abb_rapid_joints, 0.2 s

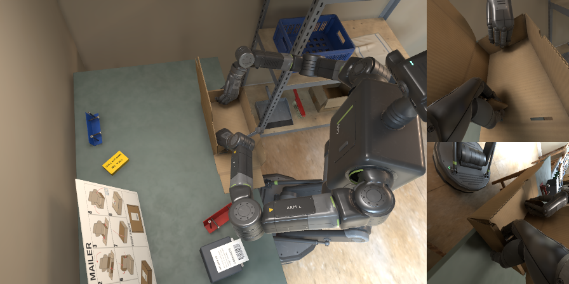R joints 26 41 -24 91 68 -79 -111, 486 -285 840, 57 -7 -82, -41 84 -36, 16, tips 15 33 125, 21 64 126, 4 65 125, -13 61 122, -28 63 109. L joints 69 20 -102 97 41 -48 55, 411 -54 816, -8 -1 -100, -74 67 5, 0, tips 14 -32 123, 20 -44 123, 5 -45 123, -12 -46 120, -27 -48 109. Torso joints 342. Base. Camera 429 549 1960, 3 -47 -88, -97 -23 9
T_ROB_R: MoveAbsJ [26.5,41.2,-23.8,91.4,67.9,-79.0,-111.5], vmax, fine, tool0;
T_ROB_R: g_MoveTo 16.4;
T_ROB_R: Set_thumb [15.4,33.1,124.5];
T_ROB_R: Set_index [21.0,64.4,126.1];
T_ROB_R: Set_middle [4.0,64.6,125.3];
T_ROB_R: Set_ring [-12.6,61.4,122.0];
T_ROB_R: Set_little [-27.7,63.1,109.0];
T_ROB_L: MoveAbsJ [69.3,19.7,-102.2,96.9,40.6,-48.0,54.9], vmax, fine, tool0;
T_ROB_L: g_MoveTo 0.0;
T_ROB_L: Set_thumb [13.6,-32.0,123.3];
T_ROB_L: Set_index [19.8,-43.9,123.3];
T_ROB_L: Set_middle [5.4,-44.6,123.2];
T_ROB_L: Set_ring [-11.8,-46.2,120.4];
T_ROB_L: Set_little [-27.2,-48.1,109.3];
Set_torso [342.1];
Set_base [0.0,0.0,0.0];

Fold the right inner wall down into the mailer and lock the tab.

T_ROB_R: MoveAbsJ [26.8,41.0,-23.9,90.8,68.1,-79.2,-111.6], vmax, fine, tool0;
T_ROB_R: g_MoveTo 10.4;
T_ROB_R: Set_thumb [15.4,37.5,124.5];
T_ROB_R: Set_index [20.9,64.4,125.8];
T_ROB_R: Set_middle [4.0,59.6,125.3];
T_ROB_R: Set_ring [-12.6,55.4,122.0];
T_ROB_R: Set_little [-27.7,58.1,109.0];
T_ROB_L: MoveAbsJ [68.1,20.0,-102.8,95.6,41.0,-46.6,54.5], vmax, fine, tool0;
T_ROB_L: Set_thumb [18.2,-57.3,113.6];
T_ROB_L: Set_index [19.2,-31.6,117.4];
T_ROB_L: Set_middle [5.0,-38.7,120.9];
T_ROB_L: Set_ring [-11.8,-45.5,119.7];
T_ROB_L: Set_little [-27.5,-48.1,109.3];
Set_base [0.1,0.0,0.0];
